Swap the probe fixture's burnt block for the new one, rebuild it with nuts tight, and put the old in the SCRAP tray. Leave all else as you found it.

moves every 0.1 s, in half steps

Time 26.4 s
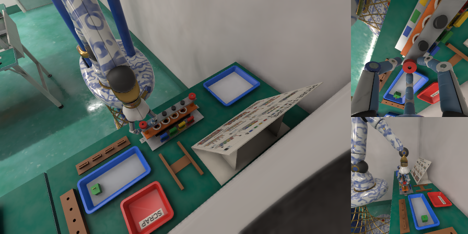C558 R460639328500600500549500413039t500473646i524514647m476514646e430520378

R500500500499612502500
R500500500500610500500
R500500500500612500500
R500500500499612502500
R500500500499612502500
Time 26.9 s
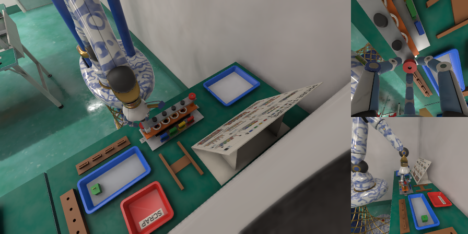C558 R461639328500600500449500414039t500473646i524514647m476514646e432520379

R500498500498612501500
R499498502498612501500
R499500502500612500500
R500500500500610500500
R500500500499612502500
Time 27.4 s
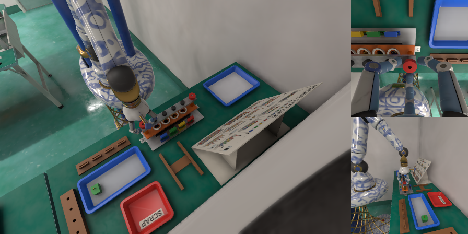C558 R461639328500600500400500502039t500473646i524514647m476514646e434520380

R500500500499604502500
R500500500500564500500
R500500500500522500500
hold
hold
Rt500502500i497499500m502499500
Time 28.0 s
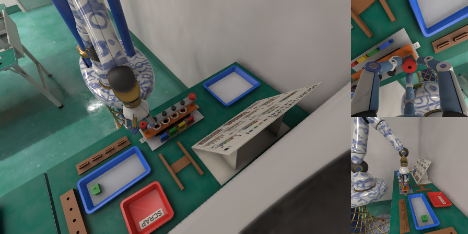C558 R461639328500600500409500541039t500473646i524514647m476514646e435520381

Rt500508500i492496500m506496500
Rt500511500i489494500m509494500
Rt500511500i490494500m510494500
Rt500501499i496497498m502499499
Rt500505496i491494493m506497495
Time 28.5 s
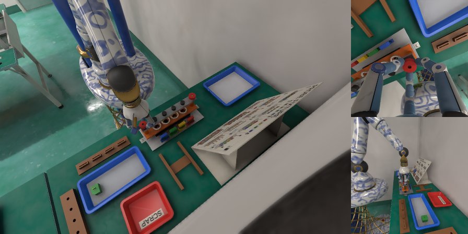C558 R461639328500600500409500541027t500478647i519511648m482511647e435520381

Rt500509494i486491490m511494492
Rt500506496i491494494m506496496
R500498500500492500500t500505498i492494496
R500496500500454500500t500505498m505497498
R500496500501414498500
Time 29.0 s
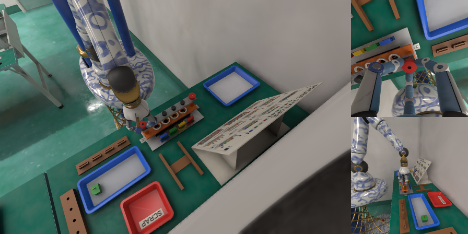C558 R460639328500600500402500518026t500479646i518511646m482510645e435520380

R500496500501396498500
R502496501500392500500t500507497i490492495m508496496
R502496501500392500500t500508496i489491494m510495495
R500496500501392498500t500509496
R500496500501392498500i489490494m510494495
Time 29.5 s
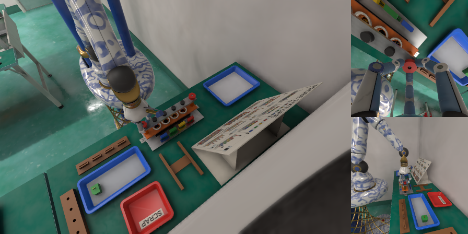C558 R460639328500600500433500426026t500479645i518511646m482510645e433520379

R502496501501392498500t500508497
R501496502501392498500
R501496502501392498500
R501496502500392500500
R501496502500390500500
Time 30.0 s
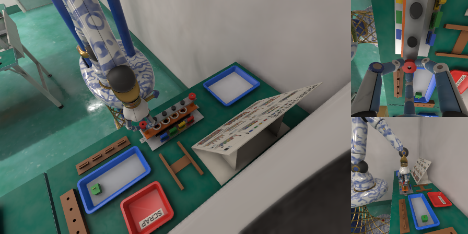C558 R461639328500600499528499404026t500479646i517512646m482510645e431520378

R501496502502390501500
R499496502502392501500
R499496502501392498500i491489494m511495495
R499496502501392498500
R499496502500392500500
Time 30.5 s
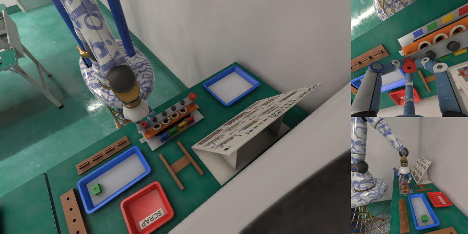C558 R461639328500600500597500474026t500479646i518511646m482510645e429520377

R501496502500390500500
R499496502502392501500
R499496502502392501500
R499496502501392498500
R500496500501392498500
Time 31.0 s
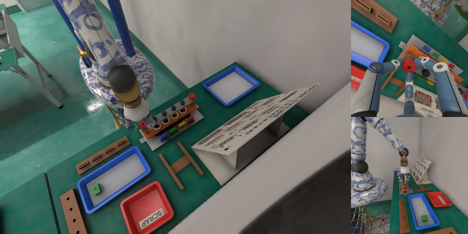C558 R461639328500600500572500569026t500479646i518510646m482510645e427520376

R500496500500392500500
R500496500500392500500
R500496500501392498500
R500496500501398498500t500510496m509496496
R500496500500438500500
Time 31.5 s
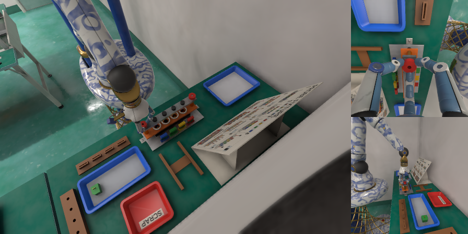C558 R461639328500600500485500599026t500479646i519510646m483510645e425520375

R501496498500478500500
Rt500508497i491492495m506496497
Rt500506497i493493496m504496498
R500496500t500505498i494494497m503497498
Rt500502499i498498499m501499499
R500498500500504500500t500499500i500500499m500501500
R500498500500528500500t500499500i501500500m499501500
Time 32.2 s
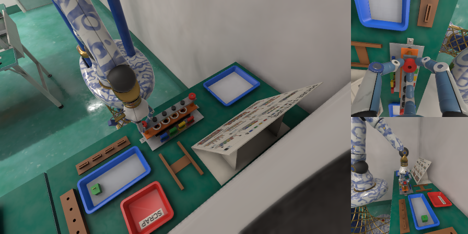C558 R461639328500600500482500598028t500478646i520511647m482512646e425520375

R500498500500556500500t500498500i501501500m499501500
R500500500499584502500t500498500i502501500m498500500
R500500500499602502500t500496500i503502500m497501500
R499500502500610500500
R499500502500612500500m497501500
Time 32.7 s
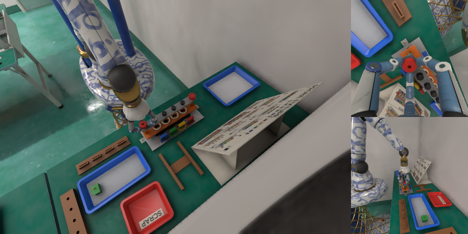C558 R461639328500600500558500582035t500474646i523512647m479513646e427520376

R500500500502612501500t500499500i501501500
R500500500502612501500t500499500i501501500m498501501
R498500499499610502500m498501501
R500500500499612502500
R500500500499612502500m499500500
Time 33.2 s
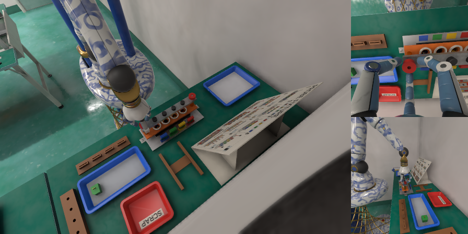C558 R461639328500600500599500490039t500472646i524513647m477514647e429520377

R500500500500610500500
R500498500500612500500
R498498499499612502500
R500500500499612502500
R500500500500612500500
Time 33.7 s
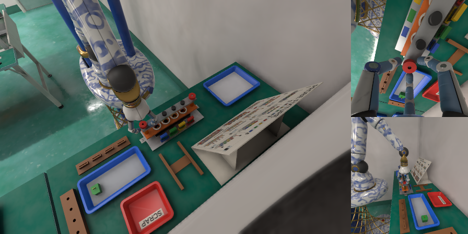C558 R461639328500600500540500408039t500472646i524514647m476514647e431520378

R500500500500612500500
R499500502500612500500
R500500500499610502500
R498498499499612502500
R500500500500612500500
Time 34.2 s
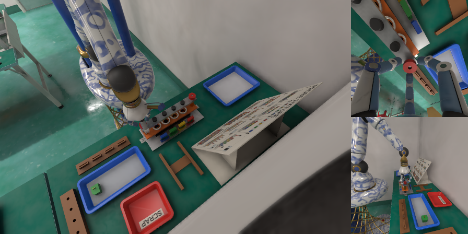C558 R461639328500600500440500420039t500472646i524514647m476514647e433520379

R500500500500612500500
R500500500499612502500
R500500500499610502500
R499500502499612502500
R498498499499604502500
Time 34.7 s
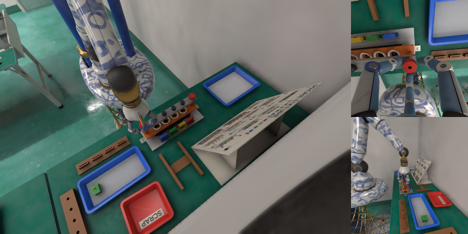C558 R461639328500600500401500513039t500472646i524514647m476514647e435520380

R500498500499564502500
R500500500498524499500
hold
hold
Rt500502500i497499500m502498500
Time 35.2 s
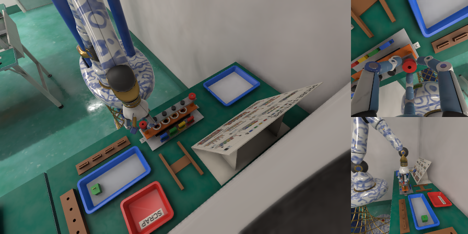C558 R461639328500600500409500541039t500472646i524513647m476514647e435520381

Rt500508500i492496500m507496500
Rt500511500i489494500m510494500
Rt500511500i490495500m510494500
Rt500501499i495497497m503498498
Rt500505496i490494493m507496494
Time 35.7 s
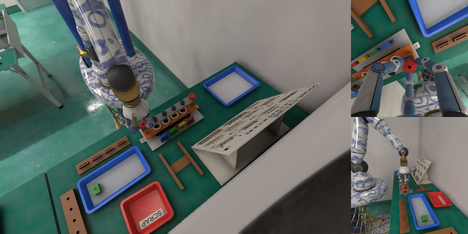C558 R460639328500600500409500541027t500478647i519511648m482510647e435520381

Rt500509494i486491491m512493492
Rt500506497i491494495m507496496
R500498500502492501500m506497497
R500498500502454501500
R502496501500414500500
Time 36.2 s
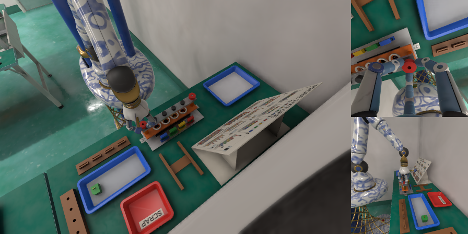C558 R460639328500600500402500518026t500478646i519511646m482510646e435520380

R501496502501396498500
R499496502501392498500t500507497i490493495m509495496
R499496502501390498500t500508496i488491493m510494495
R501496502501390498500i487491493m511494495
R502496501500392500500
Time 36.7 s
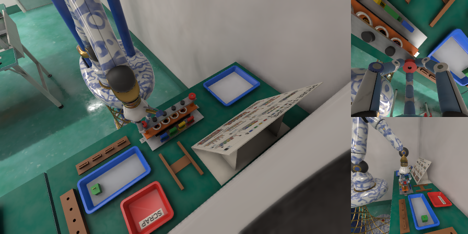C558 R460639328500600500433500426026t500479645i519511646m482510646e433520379

R499496502500392500500
R499496502501392498500
R499496502501392498500i488490493
R501496502501392498500
R501496502500392500500
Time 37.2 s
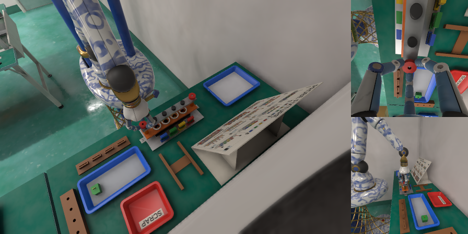C558 R461639328500600500528500404026t500479645i518511646m482510646e431520379

R499496502500390500500
R499496502502392501500
R499496502502392499500
R499496502501392498500
R499496502500392500500
